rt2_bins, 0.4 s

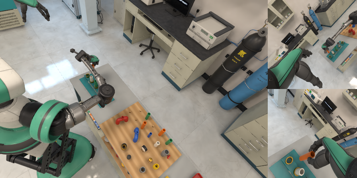R 590 -121 184, 1 -1 -100, 96 -27 1, 18, tips 15 29 124, 24 61 125, 7 62 125, -10 42 56, -22 42 51. L 480 133 565, 0 0 -100, -62 78 0, 96, tips 15 12 123, 21 -106 124, 4 -106 125, -13 -107 122, -28 -104 102. Base. Camera -155 -541 1111, 57 4 -82, 27 -95 15

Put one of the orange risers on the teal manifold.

0 119 161 121 129 129 131 248 128 128 128 128 128 128 128 128 128 128 128 128 128 128 128 128 128 128 128 128 128 0 128 128 128 128 128 128 128 128 128 128 128 128 128 128 128 128 128 128
